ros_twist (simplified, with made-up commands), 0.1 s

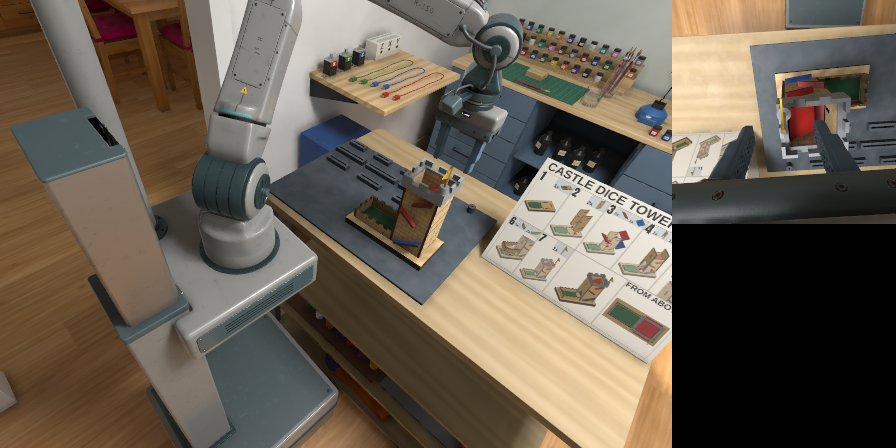R 433 -219 339, 0 0 -100, -10 100 0, 58. Base. Camera -187 -489 754, 52 48 -71, 73 -67 9

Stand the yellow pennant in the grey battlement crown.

twist: {linear: {x: -0.076, y: 0.053, z: 0.164}, angular: {x: 0.00, y: 0.00, z: 0.00}}
gripper: {position: 0.080}
cmd_vel: {linear: {x: 0.000, y: 0.000}, angular: {z: 0.00}}
